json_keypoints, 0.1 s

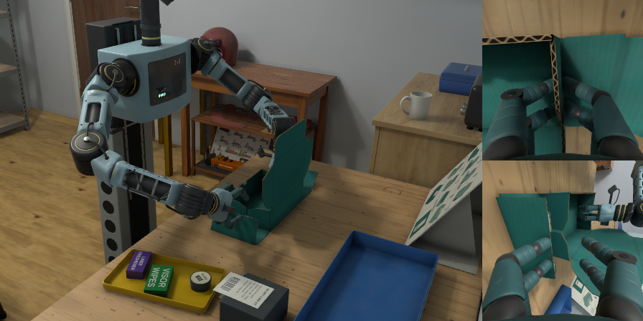R 516 -227 95, 6 87 -49, 3 49 87, 40, tips 18 -23 129, 19 34 131, -19 34 131, -19 -25 129. L 508 74 16, 1 0 -100, 6 100 0, 0, tips 19 4 129, 19 -10 125, -19 -6 124, -19 8 124. Base. Camera 1130 -1274 798, -45 79 -42, 86 51 3
{"right": {"points": [508.4, -331.0, 154.1, 515.0, -241.6, 68.8, 516.7, -211.9, 121.4], "thumb": [18.3, -23.2, 129.3], "index": [18.6, 33.5, 131.2], "middle": [-18.6, 33.8, 131.2], "ring": [-18.6, -24.6, 129.4]}, "left": {"points": [506.6, 74.5, 135.7, 508.6, 84.1, 15.7, 507.4, 64.1, 15.7], "thumb": [19.2, 4.0, 128.7], "index": [18.6, -10.4, 125.0], "middle": [-18.6, -6.1, 123.7], "ring": [-18.6, 7.7, 123.8]}, "base": [0.0, 0.0, 0.000]}

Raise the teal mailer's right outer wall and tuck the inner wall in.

{"right": {"points": [512.5, -299.5, 132.8, 519.0, -209.9, 45.0, 521.4, -176.1, 111.0], "thumb": [18.4, -35.6, 131.2], "index": [18.6, 34.1, 131.2], "middle": [-18.6, 34.0, 131.3], "ring": [-18.6, -38.1, 131.8]}, "left": {"points": [508.8, 75.0, 126.5, 509.6, 84.9, 6.5, 508.4, 65.0, 6.5], "thumb": [20.4, 2.8, 129.6], "index": [18.6, -0.7, 120.9], "middle": [-18.6, 3.4, 119.4], "ring": [-18.6, -2.6, 119.1]}}
